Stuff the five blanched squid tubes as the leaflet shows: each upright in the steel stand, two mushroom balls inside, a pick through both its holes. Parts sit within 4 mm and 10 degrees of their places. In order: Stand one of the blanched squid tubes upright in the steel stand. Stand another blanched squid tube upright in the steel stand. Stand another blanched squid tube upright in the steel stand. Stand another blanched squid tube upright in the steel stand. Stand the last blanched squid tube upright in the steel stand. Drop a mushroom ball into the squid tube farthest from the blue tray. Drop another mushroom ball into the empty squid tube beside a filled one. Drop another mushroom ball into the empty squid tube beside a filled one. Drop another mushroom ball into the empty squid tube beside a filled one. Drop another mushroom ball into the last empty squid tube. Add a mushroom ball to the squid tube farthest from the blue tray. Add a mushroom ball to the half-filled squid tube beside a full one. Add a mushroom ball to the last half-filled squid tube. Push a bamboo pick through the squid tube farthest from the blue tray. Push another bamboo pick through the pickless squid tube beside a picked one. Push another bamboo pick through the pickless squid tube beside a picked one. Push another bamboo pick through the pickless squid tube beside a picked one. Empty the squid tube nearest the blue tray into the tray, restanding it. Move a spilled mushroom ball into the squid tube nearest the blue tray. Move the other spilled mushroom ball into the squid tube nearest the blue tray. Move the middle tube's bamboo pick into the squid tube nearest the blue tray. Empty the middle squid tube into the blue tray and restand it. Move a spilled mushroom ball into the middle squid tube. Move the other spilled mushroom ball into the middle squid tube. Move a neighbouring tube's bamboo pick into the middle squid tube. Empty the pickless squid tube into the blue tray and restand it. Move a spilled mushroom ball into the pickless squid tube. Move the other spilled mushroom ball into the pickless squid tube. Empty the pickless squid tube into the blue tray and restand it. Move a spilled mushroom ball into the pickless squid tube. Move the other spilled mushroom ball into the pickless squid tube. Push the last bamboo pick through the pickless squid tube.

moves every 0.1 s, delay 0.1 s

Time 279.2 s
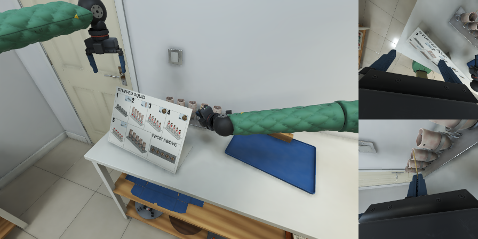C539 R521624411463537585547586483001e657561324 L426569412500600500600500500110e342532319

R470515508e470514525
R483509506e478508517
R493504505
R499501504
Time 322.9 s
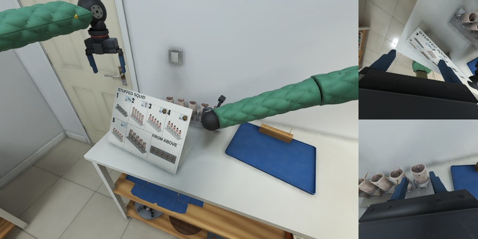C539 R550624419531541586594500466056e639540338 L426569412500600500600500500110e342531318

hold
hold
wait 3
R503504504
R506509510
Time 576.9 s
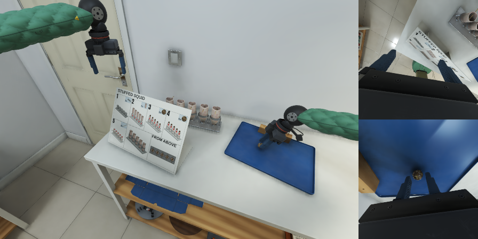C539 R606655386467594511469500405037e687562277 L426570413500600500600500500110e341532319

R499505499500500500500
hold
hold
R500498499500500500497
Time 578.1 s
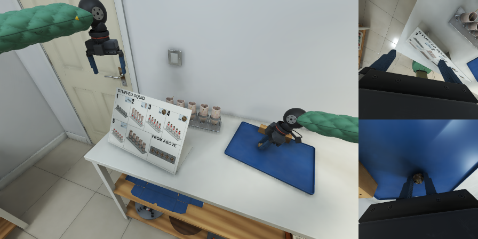C539 R606658386465593511470500405027e687564277 L426570413500600500600500500110e341532319

hold
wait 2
R499495499
R499491499500500499500e497496508
R500488499499500495500
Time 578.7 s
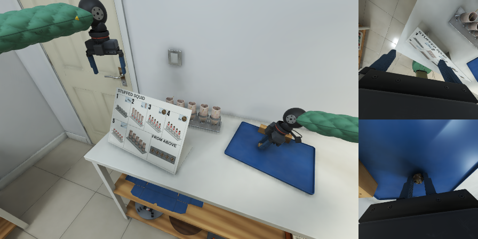C539 R606657386466594510470500405026e687563277 L426570413500600500600500500110e341532319

R500488499497500490500
R499494498496500487500
R498497499495500485500
R499499499495500485500
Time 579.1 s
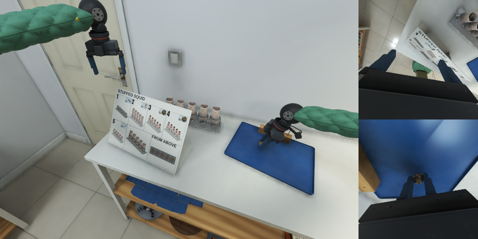C539 R606654386478597507470500405026e686561281 L426571413500600500600500500110e341532319

R500498499495500485500
R501498499495500484500
R500498499495500484500e483495533
R499499498496500485500
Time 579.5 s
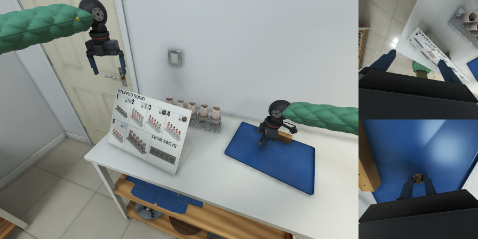C539 R606654385500600500470500405026e681560290 L426571412500600500600500500110e341532319

R499499499496500484500
R500501499495500484500
R500503499495500485500
R500504499496500488500
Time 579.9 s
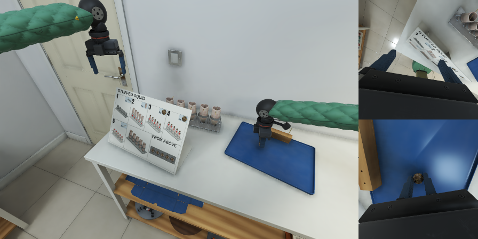C539 R607654385519598494469500405026e676557301 L426570412500600500600500500110e341532319

R499505498497500491500
R500504498e488499517
R500502499e491500512
R500500499
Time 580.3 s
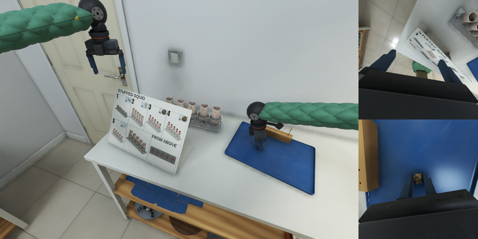C539 R607657385534593489470500405026e671557307 L426570412500600500600500500110e341532318

hold
R500500499
hold
hold
R500499499500500500514
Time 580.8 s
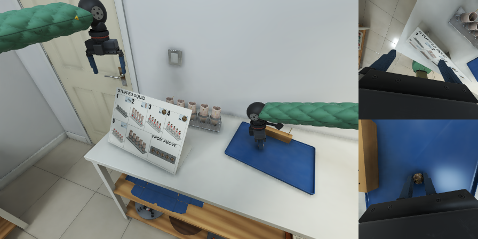C539 R607657385534593489469500405026e671557308 L426570412500600500600500500110e341532319

hold
hold
hold
R499496499
R495485500
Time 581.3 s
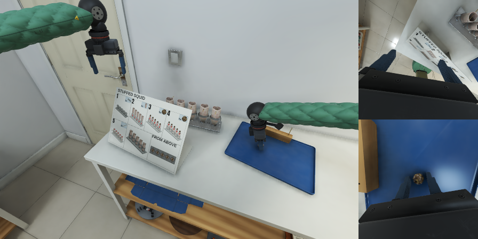C539 R607658385534593489469500405040e671557308 L426570412500600500600500500110e341532318

R492474501500500501500
R494472501502500506500
R497476500505500513503
R500480499506500517500
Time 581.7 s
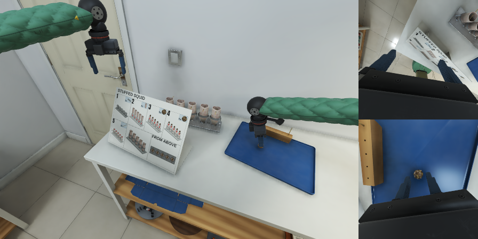C539 R605650386531595490470500405040e672555306 L426570412500600500600500500110e341532318

R502484498506500518500
R504491497505500517500
R505497497504500514500e510503482
R503504499
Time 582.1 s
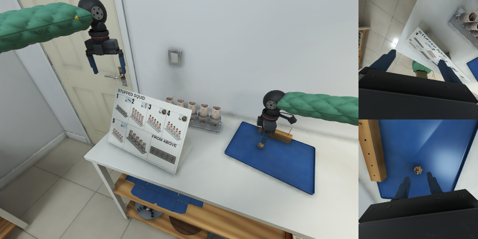C539 R605644386510599497470500405043e680556292 L426570412500600500600500500110e341532319

R501508499501500503500
R499507499
hold
hold
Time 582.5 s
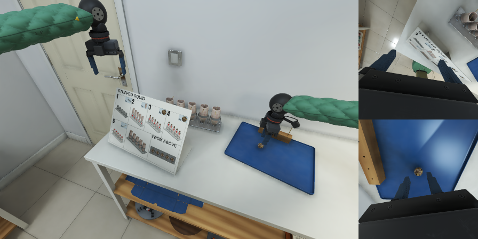C539 R607647385500600500470500405043e682557289 L426571413500600500600500500110e341532319

hold
hold
hold
hold
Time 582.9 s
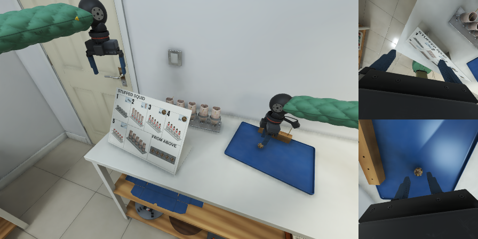C539 R607647385500600500470500405043e682557289 L426570412500600500600500500110e341532319

hold
hold
R498509499500500500497
R497519499500500500496
R498523499
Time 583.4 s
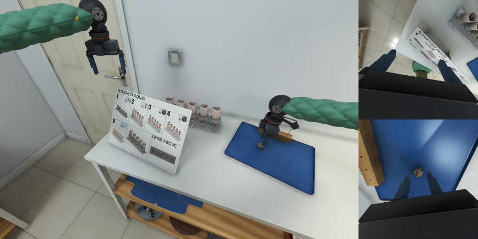C539 R606650385500600500470500405040e682557289 L426570412500600500600500500110e341532319

R499519499500500499497
R499512499
R499504499501500500497
hold
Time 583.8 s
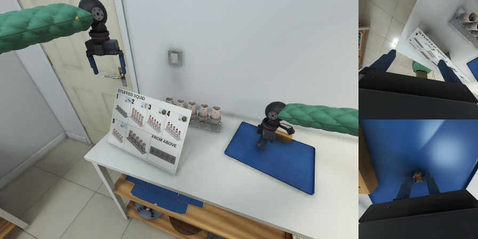C539 R606657385500600499470500405036e681560291 L426570412500600500600500500110e341532318

hold
R499498499
R499499499500500500497
R499499499500500500496
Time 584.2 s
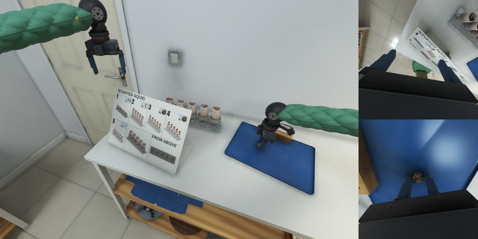C539 R606657385500600500469500405030e681560291 L426570412500600500600500500110e341532319

hold
R499498499500500500497
hold
hold
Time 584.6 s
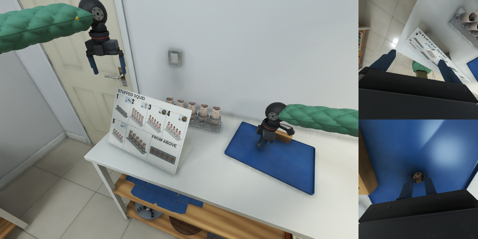C539 R606658385500600500469500405027e681561291 L426570412500600500600500500110e341532319

R500499499
R500501499
R499502499
R499502499
hold
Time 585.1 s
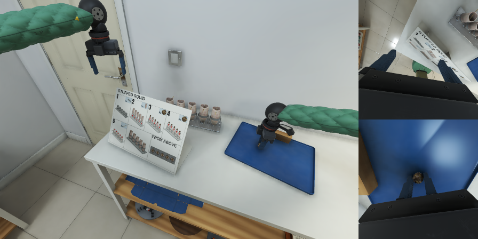C539 R606658386500600500469500405027e681561291 L426570412500600500600500500110e341532319

hold
hold
R500487499
R498473500500500500497e498491504 Le505503506
R492461503500500500496e496488508
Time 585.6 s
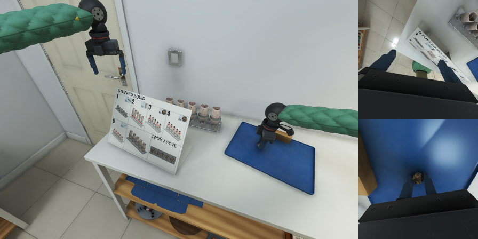C539 R606658385500600500469500405027e681561291 L426570413500600500600500500110e341532319

R483457508500500500509e492487518
R470464516500500499497
R459470523500500499496
R454476526500500500509
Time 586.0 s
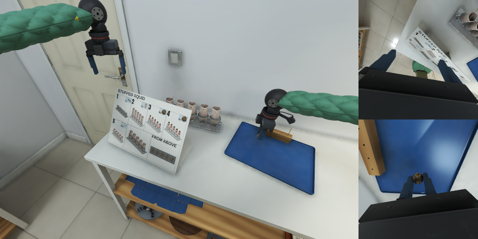C539 R599641390500600500469500405026e679555295 L426570412500600500600500500110e341532319

R454478526500501500509e470493544
R455479525e467491544
R455479525e464492544
R454480525
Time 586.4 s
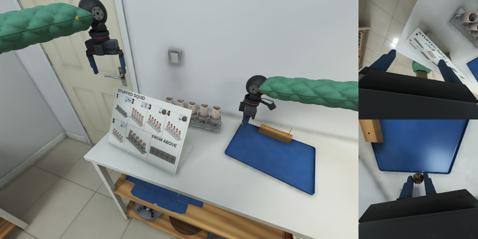C539 R583633399500600500469500405026e668551312 L426570412500600500600500500110e341532318

R453481526
R453484527501501501500
R453485527e456497540
R453486526e455496538
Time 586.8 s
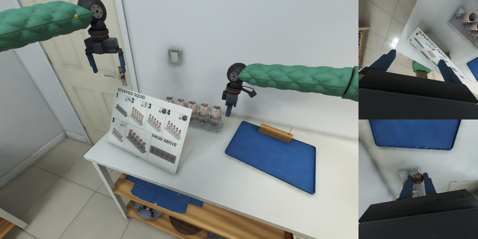C539 R561624412500600500468500405026e654547327 L426569412500600500600500500110e342531318

R453486527e452498537
R453489526500501500500e450501535
R452489527e447501534
R453490527
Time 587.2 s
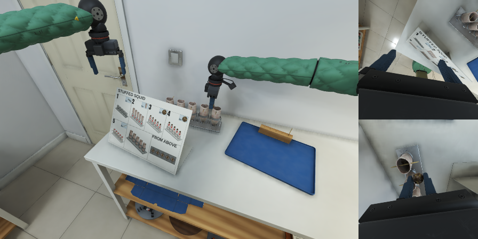C539 R544621422500600500468500405026e636546341 L426571412500600500600500500110e341532318

R453492527
R454494527501501500500
R454495527e441506525
R453496527e436505524
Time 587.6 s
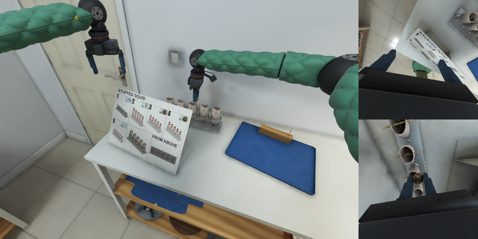C539 R521617436500600499466499406026e616546352 L426570412500600500600500500110e342532318

R456498525e438507520
R471510516
R488520507
R501521501
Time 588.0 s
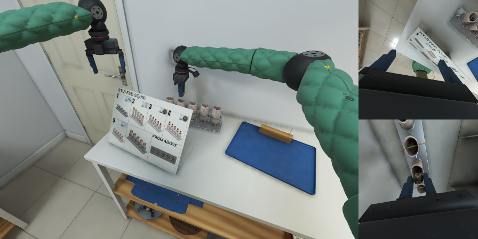C539 R503618446500600499466500406026e596547359 L426570412500600500600500500110e343531317

R503513499
R502507498
R500504498
R499503499
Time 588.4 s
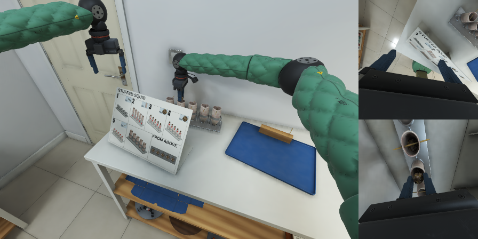C539 R503625446500600500466500406026e595551359 L427570411500600500600500500110e342531318

R500502499
hold
hold
hold
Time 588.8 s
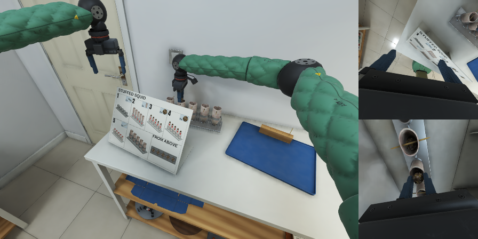C539 R503627446500600500466500406026e595552359 L426570412500600500600500500110e342531318

hold
hold
hold
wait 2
R503499499
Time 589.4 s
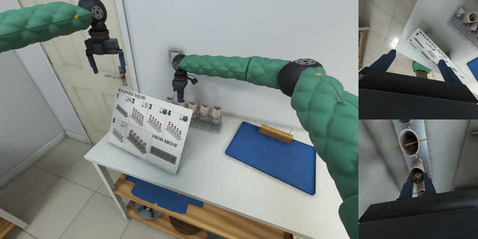C539 R503627446500600500466500406026e595552359 L426570412500600500600500500110e342531318

hold
hold
hold
R501498499
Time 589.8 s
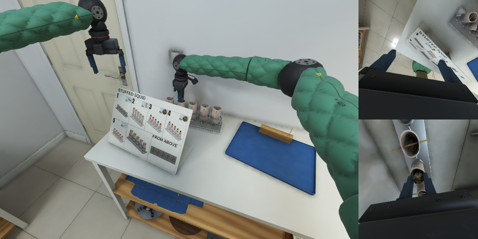C539 R503627446500600500466500406026e595552359 L426570412500600500600500500110e342531318

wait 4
R501498498500500500510
hold
hold
R501499499
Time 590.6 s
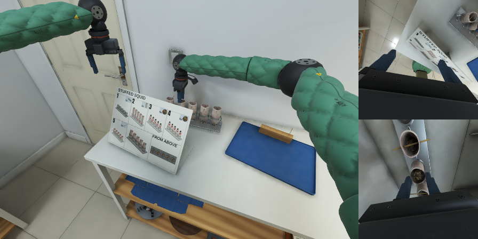C539 R503627446500600500466500406036e595552359 L427570412500600500600500500110e342531318

hold
hold
R501497499
R499490500
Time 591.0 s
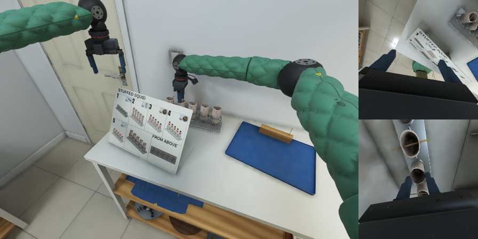C539 R503627446500600500466500406036e595552359 L427570412500600500600500500110e342531318

R496481501e483495504
R487481503
R478485506
R475492508
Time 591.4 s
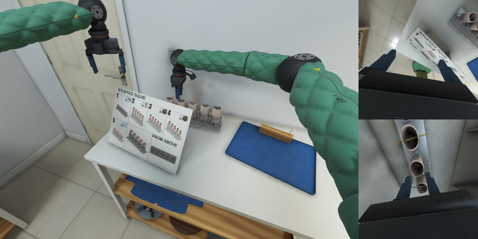C539 R499621448500600500466500406036e592548360 L426569412500600500600500500110e342531318

R478494507
R488497504
R496497501
hold
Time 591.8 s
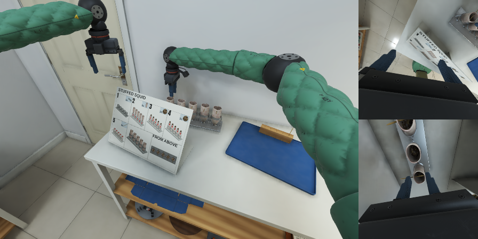C539 R492619451500600500466500406036e583549361 L427570412500600500600500500110e343531318

hold
hold
hold
hold
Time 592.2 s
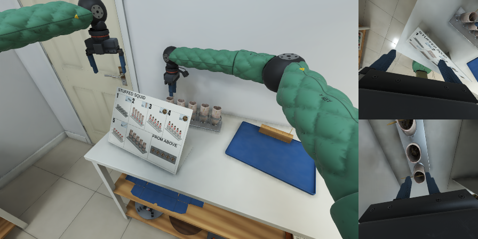C539 R491619451500600500466500406036e582549361 L427569411500600500600500500110e342531318

hold
hold
hold
hold
hold
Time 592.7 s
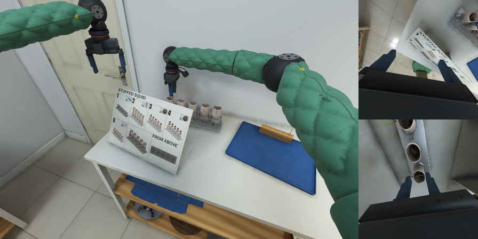C539 R491619451500600500466500406036e583549361 L427570411500600500600500500110e343531318

hold
R499499503500500500518
R498500506500500500538
R497502508
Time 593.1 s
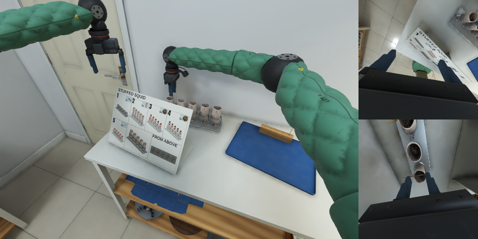C539 R491619451500600500466500406036e582549362 L427570412500600500600500500110e342531318

R498504509500500500540
R498506508500500500527
R499508507501500500521e475510503
R500510505
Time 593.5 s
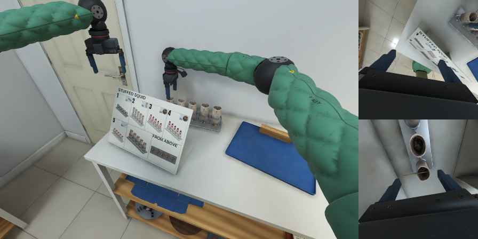C539 R489621455500600499466499406095e577551362 L427570412500600500600500500110e343531318

R500511502
R500513500
R501513499
R501512498
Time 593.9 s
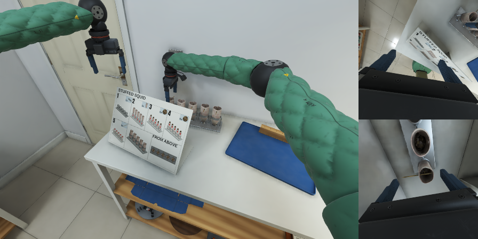C539 R489628457500600500466500406108e574554363 L427570411500600500600500500110e343531318

R501510498
R501508499
R501507499
R500505498
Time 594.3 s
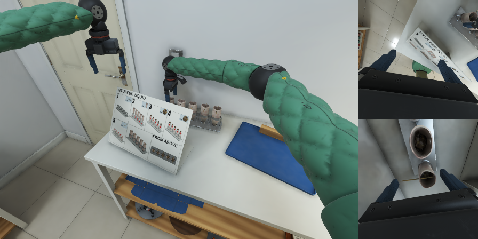C539 R489633457500600500466500406108e574557363 L427570411500600500600500500110e343531318

R501503498
hold
hold
hold
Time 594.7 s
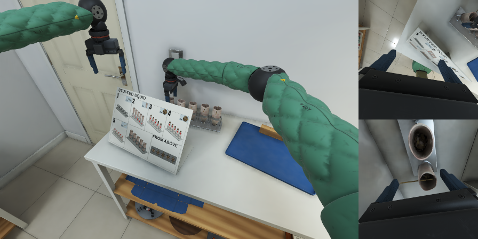C539 R489634457500600500466500406108e574558362 L427570411500600500600500500110e343531318

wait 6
R500498497
R500498496
R500498496
R500497496
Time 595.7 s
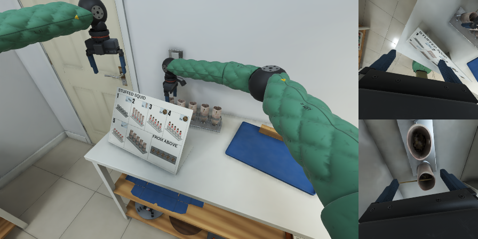C539 R489634457500600500466500406108e574558362 L427570411500600500600500500110e343531318

R500496496
R500496496
R500497496
R500497496
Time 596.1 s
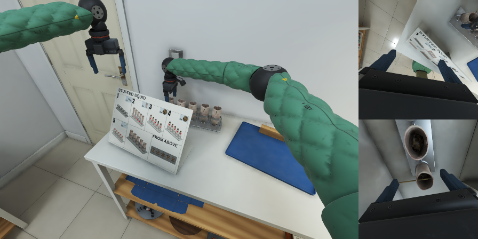C539 R488634455500600500466500406108e575558362 L427570411500600500600500500110e343531318

R500497496
R500497496
R501498497
hold
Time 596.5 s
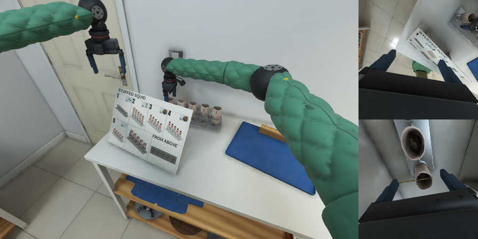C539 R488633454500600500466500406108e575557362 L427570411500600500600500500110e343531318

hold
hold
R501498498
hold
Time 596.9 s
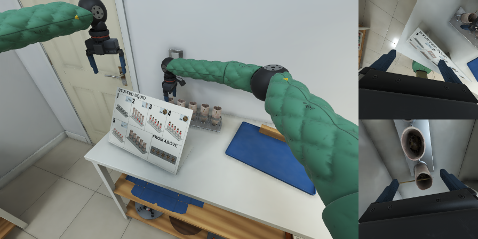C539 R488633454500600500466500406108e576558362 L427570411500600500600500500110e343531318

hold
hold
hold
hold
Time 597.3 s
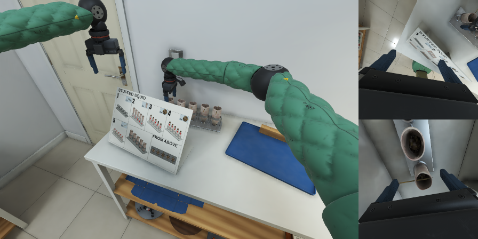C539 R488633454500600500466500406108e576557362 L427570411500600500600500500110e343531318

hold
R501498499
R501497499
hold
R501496499e485503501
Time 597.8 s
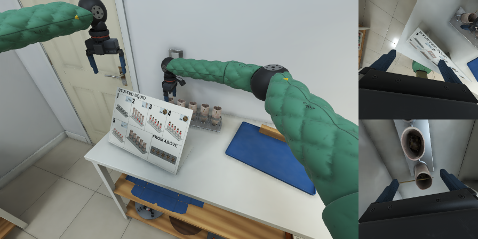C539 R488633454500600500466500406108e576557362 L427570411500600500600500500110e343531318

hold
R501496499
hold
R501497499
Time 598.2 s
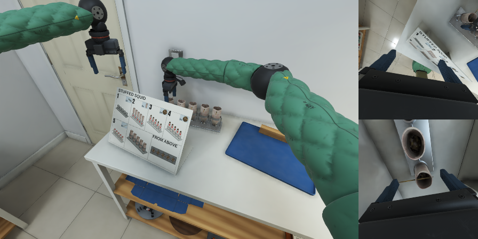C539 R488632454500600500466500406108e575556362 L427570411500600500600500500110e343531318

hold
hold
R501498498
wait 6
R502500499
R502502499
